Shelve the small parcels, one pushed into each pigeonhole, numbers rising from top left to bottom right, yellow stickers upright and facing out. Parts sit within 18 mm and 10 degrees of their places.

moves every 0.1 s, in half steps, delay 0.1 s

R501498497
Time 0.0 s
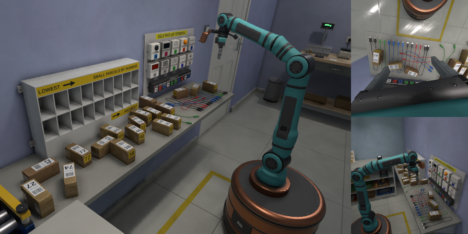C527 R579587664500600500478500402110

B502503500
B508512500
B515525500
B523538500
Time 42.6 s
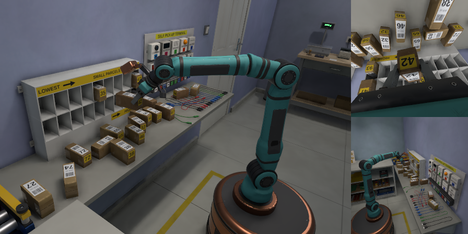C527 R459616527448582524457499410050

R506478582502524499500
R503486549
R500492522
hold
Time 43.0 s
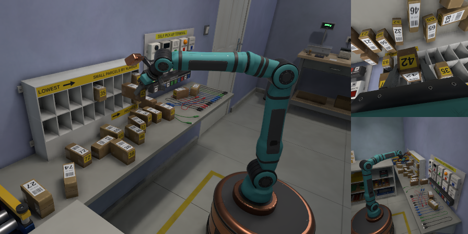C527 R460612540452582531445500416050

hold
hold
R484498513
R462498529
R440498542
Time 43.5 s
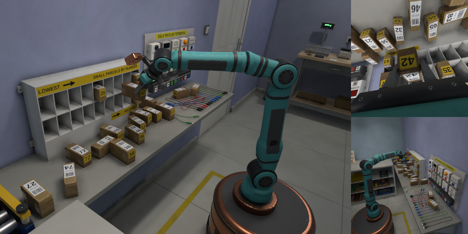C527 R459612541452582531445500416050

R428496550
R426496550
R426496552
R433496547
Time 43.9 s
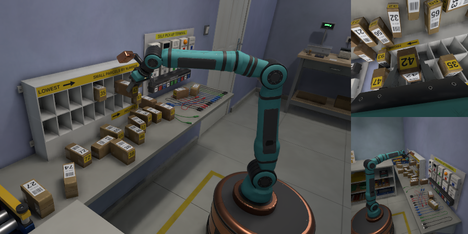C527 R446613549453582531445500416050

R442498542
R453500533
R465502525
R475506519
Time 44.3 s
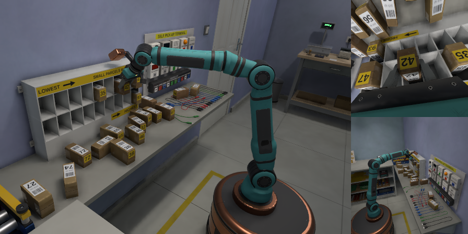C527 R436613556453582531445500416050

R484506513
R492504508501502502500
hold
hold
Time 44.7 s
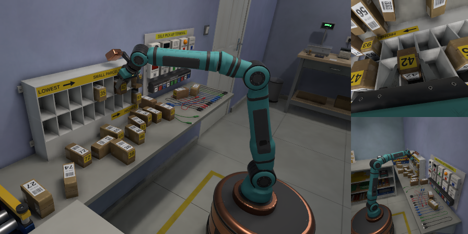C527 R432614559452582532445500417050

R502498499
hold
R502498499500498500510
R502498499500498500508
R504498498
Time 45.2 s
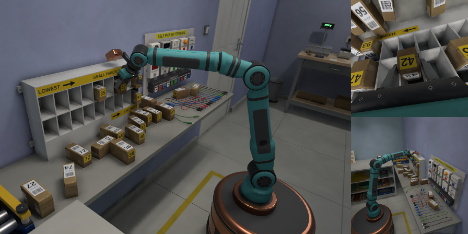C527 R432614558452582532445500416058

R514498492
R528498484
R550496470
R566498462
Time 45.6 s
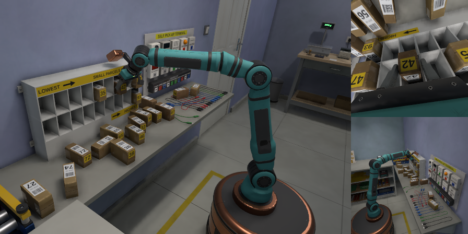C527 R436615556452582532445500416058

R580506464
R586520477
R592540503501502502500
R597554525502502504503
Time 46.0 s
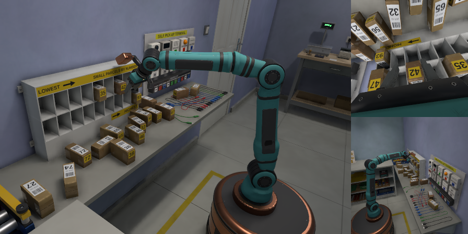C527 R450618551451581532445500416058

R593566546502502504500
R586570562502502504500
R576574573502504504500
R570574579503504503500
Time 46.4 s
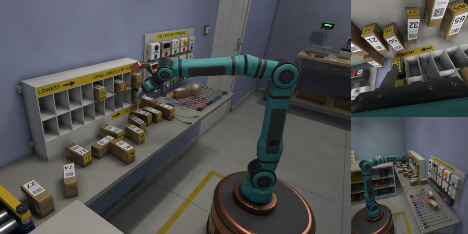C527 R466630561450580534444499417061

R568574580504502505500
R568576576504502505500
R566578566
R562574554503502503500
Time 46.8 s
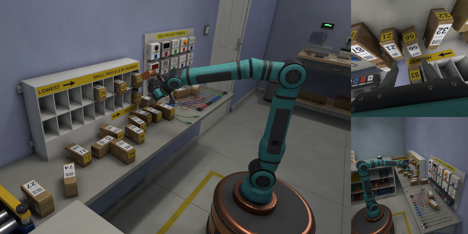C527 R477644574448577536443499418061

R552562541
R541548531
R524528516
R512512508
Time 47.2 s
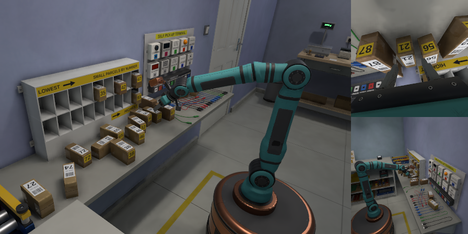C527 R485654581447577537443500418061

hold
hold
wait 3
R498514501500502500496
R496530502
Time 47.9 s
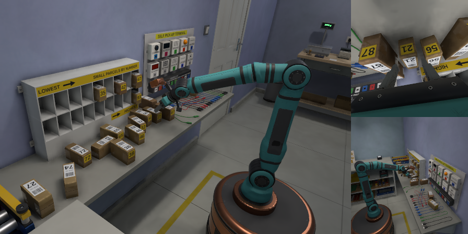C527 R485654581448577537442500418061

R493546505
R493546505500500500496
R495542504
R497534503
